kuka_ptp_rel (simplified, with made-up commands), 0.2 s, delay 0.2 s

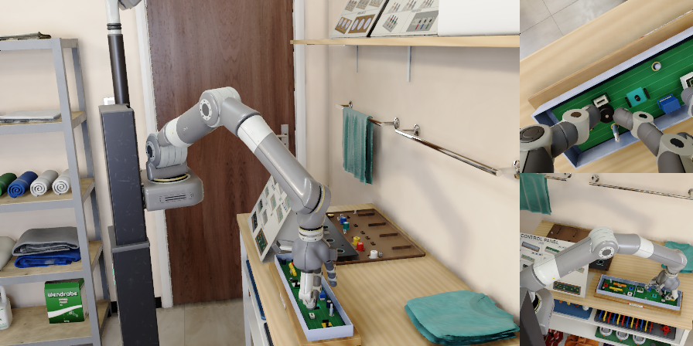R joints 72 58 3 67 -18 66 -137, 308 -637 86, 4 5 -100, 66 75 6, 14, tips 0 -19 174, 30 95 176, 0 18 177, -30 100 175. Torso joints 822. Base. Camera -190 -1717 738, 31 92 -26, 94 -33 -4

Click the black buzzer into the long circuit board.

PTP_REL {A1 0.11, A2 0.13, A3 0.00, A4 -0.12, A5 0.00, A6 -0.01, A7 -0.11}
GRIP(0.0)
